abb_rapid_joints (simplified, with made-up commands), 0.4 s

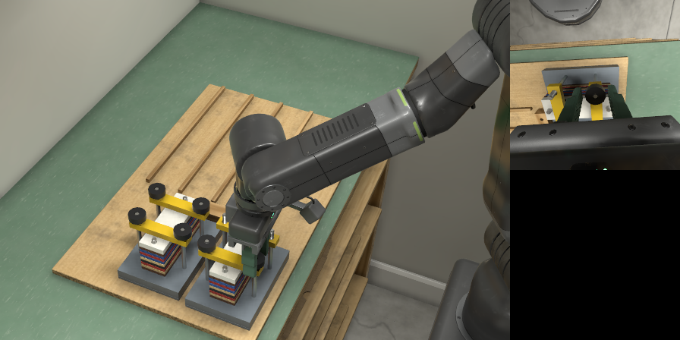R joints -34 24 93 0 64 -148, 451 184 126, 0 -1 -100, -4 100 -1, 38. Torso joints 412. Base. Camera 153 911 1008, 29 -69 -66, -91 -41 3
MoveAbsJ [-33.9,23.8,92.8,-0.2,63.6,-148.2], v10, fine, tool0;
g_MoveTo 38.3;
Set_torso [412.1];
Set_base [0.0,0.0,0.0];

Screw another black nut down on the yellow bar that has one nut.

MoveAbsJ [-33.9,23.8,92.9,-0.1,63.3,-166.9], v10, fine, tool0;
g_MoveTo 17.3;
